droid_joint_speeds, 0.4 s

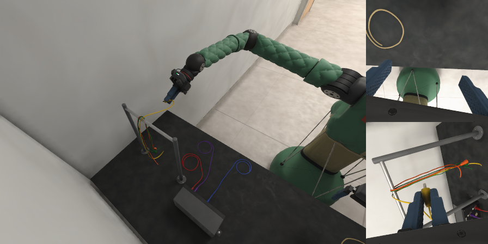R joints -35 100 45 92 95 -34 95, 850 -704 316, 90 12 -41, -41 -4 -91, 13. L joints 100 36 -83 116 103 -97 82, 640 41 183, 0 0 -100, 0 -100 0, 110. Torso joints 487. Base. Camera 1134 -226 849, -37 -50 -79, -76 65 -5

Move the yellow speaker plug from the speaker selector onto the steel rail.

[-0.28, 0.15, -0.09, -0.10, 0.15, 0.13, 0.47, 1.00, 0.00, 0.00, 0.00, 0.00, 0.00, 0.00, 0.00, 0.00, -0.001, 0.000, 0.000, 0.000]
